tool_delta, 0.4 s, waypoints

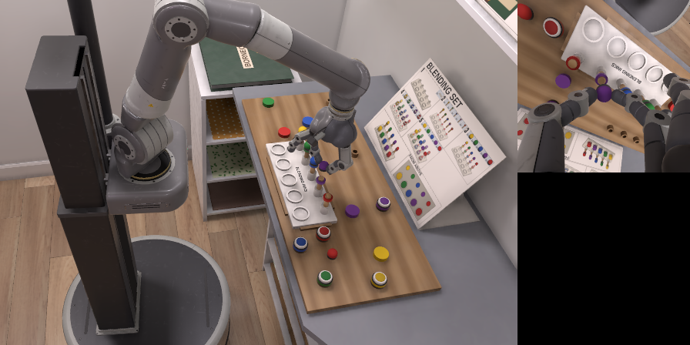R 240 942 928, -3 100 4, -68 -4 73, 20, tips 0 -22 176, 30 95 176, 0 21 178, -30 105 172. Base. Camera 1098, 5 73 68, 100 -7 0

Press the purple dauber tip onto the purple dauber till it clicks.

R502497506501500500486t500509497i500500500m500486495r500504497 B500500501
